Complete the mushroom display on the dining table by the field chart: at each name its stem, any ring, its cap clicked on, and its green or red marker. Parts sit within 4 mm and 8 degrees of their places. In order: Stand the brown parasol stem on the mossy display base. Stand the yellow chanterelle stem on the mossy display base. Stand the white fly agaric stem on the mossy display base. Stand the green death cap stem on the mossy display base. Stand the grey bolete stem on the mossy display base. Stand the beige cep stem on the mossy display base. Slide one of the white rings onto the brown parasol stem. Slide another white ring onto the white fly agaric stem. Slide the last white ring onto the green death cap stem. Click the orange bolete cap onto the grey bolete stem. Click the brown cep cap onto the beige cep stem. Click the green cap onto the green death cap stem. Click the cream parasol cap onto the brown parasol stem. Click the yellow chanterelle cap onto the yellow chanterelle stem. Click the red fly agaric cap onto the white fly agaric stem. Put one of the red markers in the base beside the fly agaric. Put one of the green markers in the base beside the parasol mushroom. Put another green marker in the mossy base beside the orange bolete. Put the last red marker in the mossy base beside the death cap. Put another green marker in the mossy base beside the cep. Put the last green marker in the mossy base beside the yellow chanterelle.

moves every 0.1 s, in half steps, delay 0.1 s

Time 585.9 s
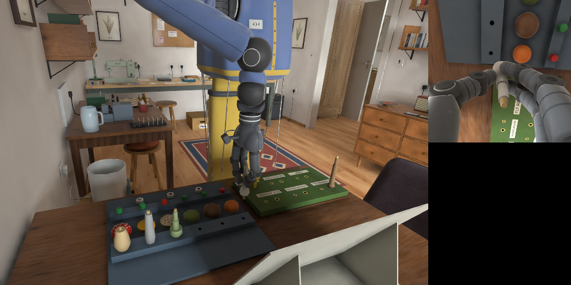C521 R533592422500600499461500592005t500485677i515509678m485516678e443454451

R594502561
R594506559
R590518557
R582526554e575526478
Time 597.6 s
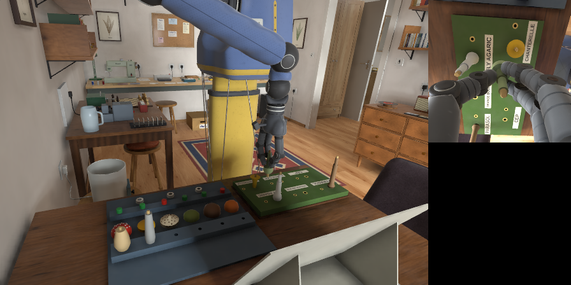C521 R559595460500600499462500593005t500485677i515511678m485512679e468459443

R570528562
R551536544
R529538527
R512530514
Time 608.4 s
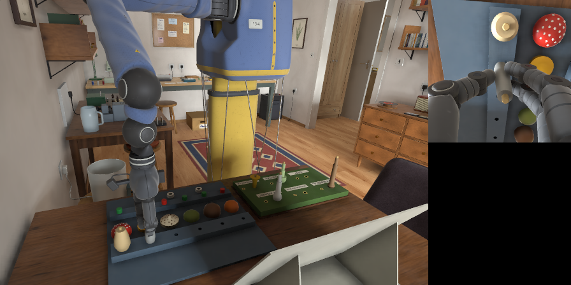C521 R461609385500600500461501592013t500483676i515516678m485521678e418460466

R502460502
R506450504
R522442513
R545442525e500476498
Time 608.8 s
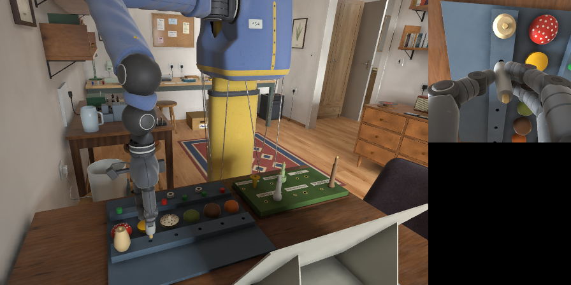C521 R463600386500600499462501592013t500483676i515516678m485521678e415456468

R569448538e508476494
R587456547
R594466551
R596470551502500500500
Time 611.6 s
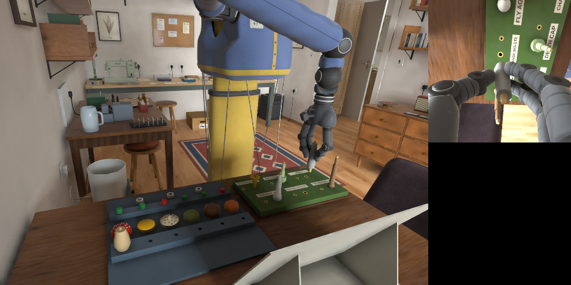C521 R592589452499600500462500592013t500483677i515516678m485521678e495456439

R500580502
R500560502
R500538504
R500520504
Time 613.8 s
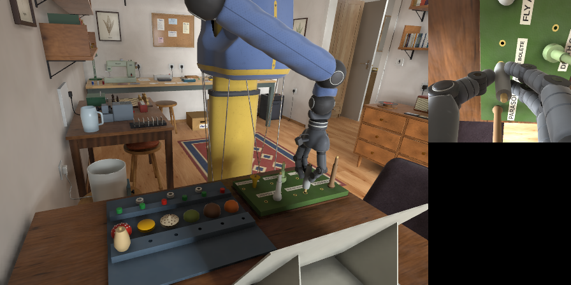C521 R591605452500600500462500592013t500483677i515516678m485521678e497467440

R502506502
R500506502
R500506502
R500506502
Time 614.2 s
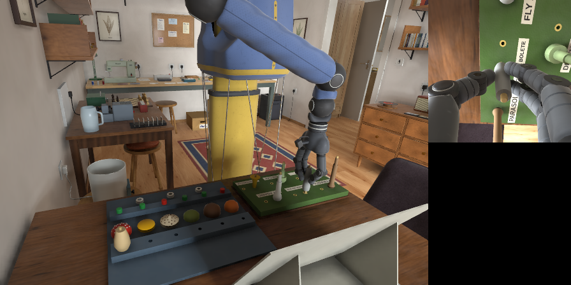C521 R591607452500600500462500592013t500483677i515516678m485521678e497468440

R502506504
R502506504
R500506502
R500506502
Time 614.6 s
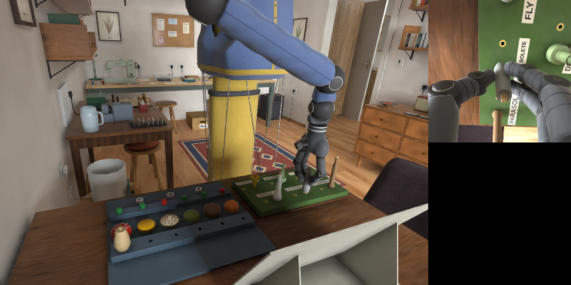C521 R591609452500600500462500592013t500483677i515516678m485521678e497470440

R500504502
hold
hold
R500498502
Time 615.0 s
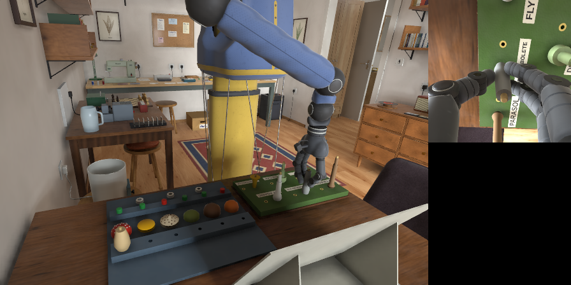C521 R591610452500600500462500592013t500483677i515516678m485521678e497470440

hold
Rt500502499i500499499m500498499
Rt500500501i500500501m500500501
Rt500498500i500502500m500502500
Rt500497500i500503500m500503500
Rt500496499i500504499m500504499
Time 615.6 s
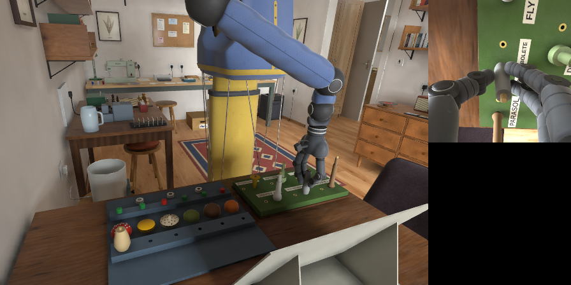C521 R591610452500600500462500592017t500481677i515517678m485522678e497470440

Rt500491500i500509500m500508500
Rt500484500i500516500m500515500
Rt500478500i500523500m500522500
Ri500518500m500515500
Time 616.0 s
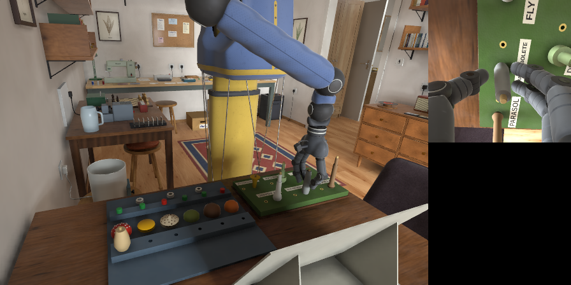C521 R591610452500600500462500592048t500465677i515533678m485537678e497470440

Rm500506500
hold
hold
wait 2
R502490502
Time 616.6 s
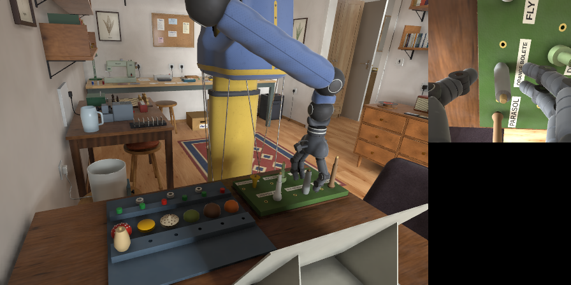C521 R591610452500600500462500592066t500455677i515543678m485543678e497470440

R502478502
R496464500
R486450496
R468448487
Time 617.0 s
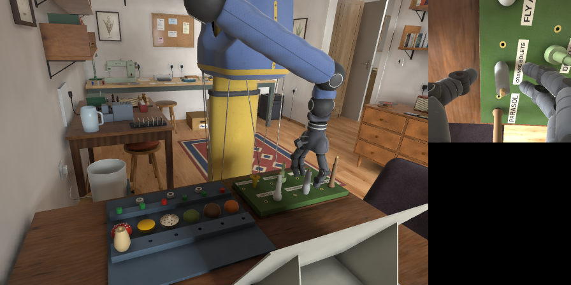C521 R589604451500600500462500592066t500455677i515543678m485543678e494466440

R441454474e436464502
R421464462e416468507
R413474457e408476511
R409482457e410480513
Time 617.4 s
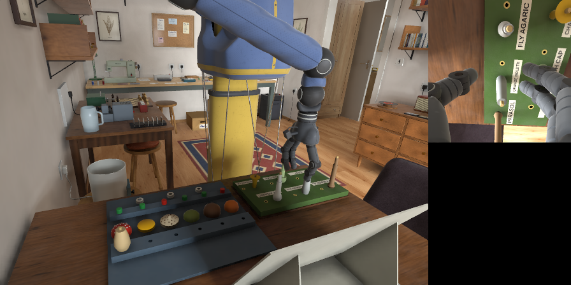C521 R573596443500600500462500592066t500455677i515543678m485543678e478459441

R409488457e414486517
R407488455e413486521
R409488455500500500500e417488522
R409494457e421492524
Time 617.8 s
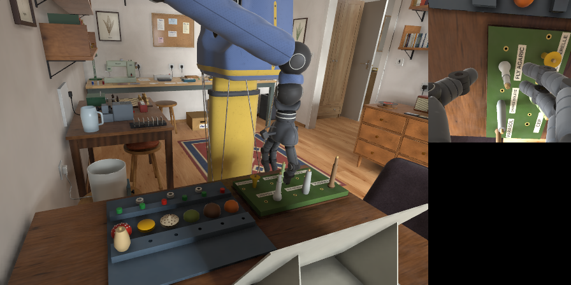C521 R553594433500600500461500592066t500455677i515543678m485543678e459455445

R409492455e423494524
R409492455e425492526
R407494455e427494528
R407492455e431494530
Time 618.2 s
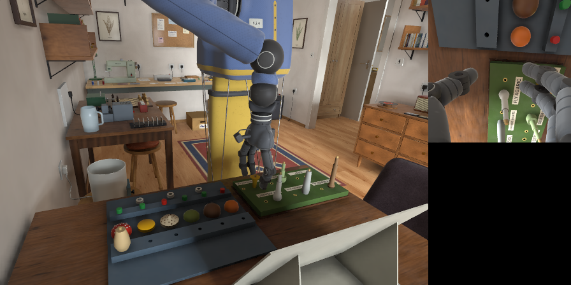C521 R533593423500600500461500592066t500455677i515543678m485543678e442453452

R407492457e439494530
R409492457e441498530
R409490455e445498530
R409492455e451494527
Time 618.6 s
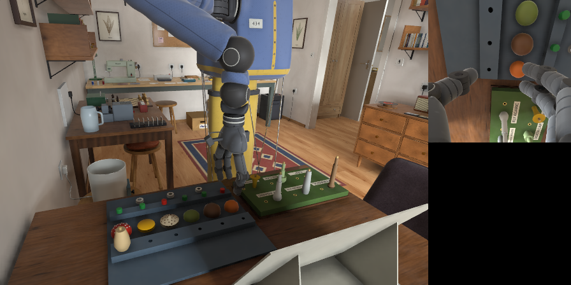C521 R512592413500600501462500592066t500455677i515543678m485543678e429452458

R409492455e459496525
R409492455e459500525
R409492455498500500500e463500525
R407492455e469502523
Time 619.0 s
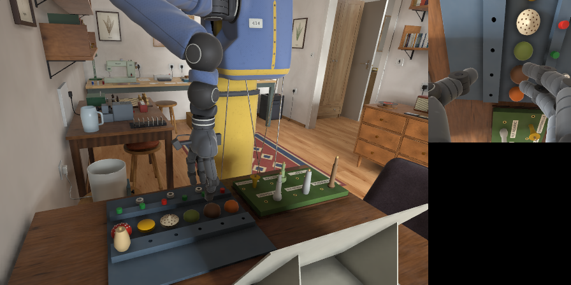C521 R491591402500600501462500592066t500455677i515543678m485543678e419451465

R407492455e471502521
R407492455e476500517
R409494455
R409496455e486516510
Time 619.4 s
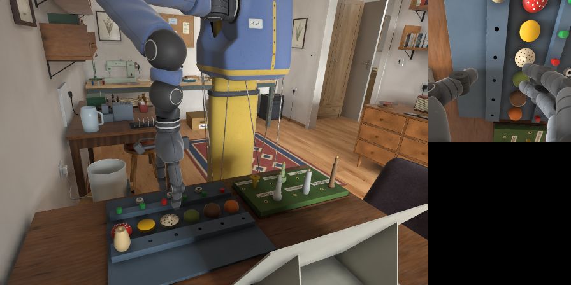C521 R471590392501600501462500592066t500455677i515543678m485543678e413450469

R409500455e486528508
R409508457
R413518461
R431524466
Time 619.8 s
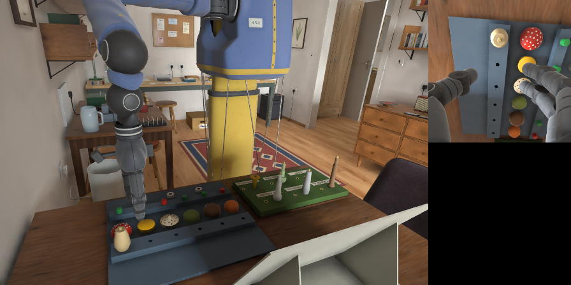C521 R451593382501600501462499592066t500455677i515543678m485543678e411455471

R453528477
R476526489
R490520498
R498510502
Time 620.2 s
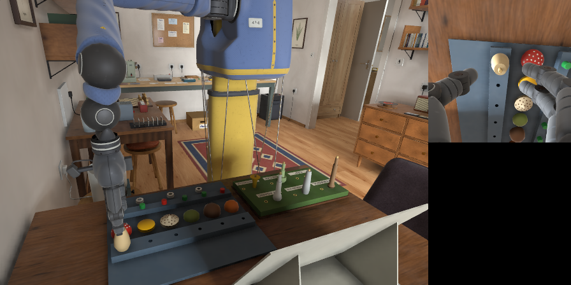C521 R444599378500600501462499592066t500455677i515543678m485543678e413458469

R500502504
hold
hold
R502496502
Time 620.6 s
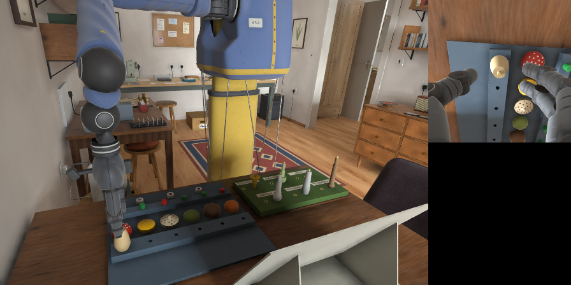C521 R444600379500600500462500592066t500455677i515543678m485543678e413458470

hold
hold
R502494502
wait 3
R504508504t500505500i500495500m500495500
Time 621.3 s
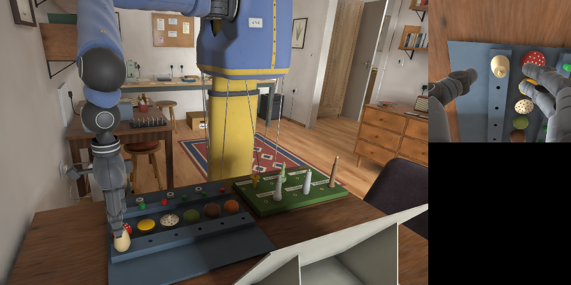C521 R444600378500600500462500592066t500455677i515543678m485543678e413458469

R506522506
R504540506t500505500i500495500m500495500
R502550504t500505500i500495500m500495500
R502550504t500506500i500495500m500495500
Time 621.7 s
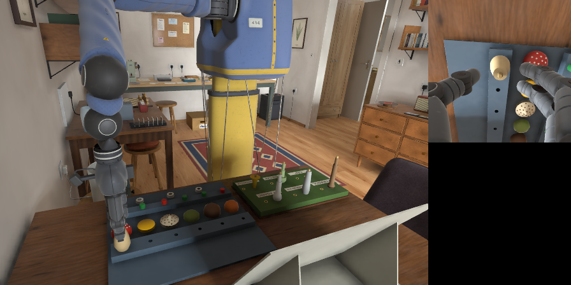C521 R444607379500600501462499592056t500460677i515539678m485538678e416463468

R502544504t500506500i500495500m500495500
R500530504t500506500i500495500m500495500e520522487
R500516502t500506500i500495500m500495500e516514492
Rt500506500i500495500m500495500e514508490
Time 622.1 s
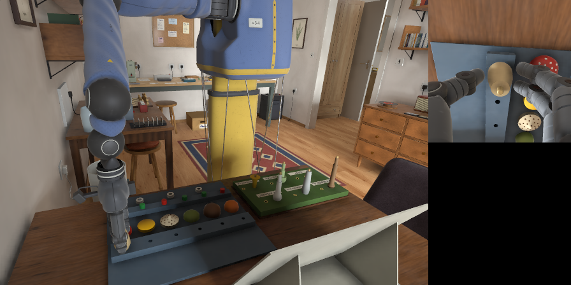C521 R445616379500600501462499592043t500467677i515533678m485532678e418466466

R500498504t500506500i500495500m500495500
Rt500502500i500495500m500495500
Ri500495500m500499500
Rt500500499i500495500
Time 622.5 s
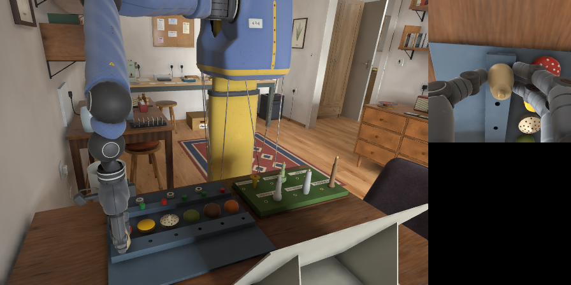C521 R445616379500600500462500592034t500471677i515527678m485528678e418466466

Ri500495500m500501500
Rt500503499i500499500m500498500
Rt500507499i500498499m500496499
Rt500508498i500497498m500495498
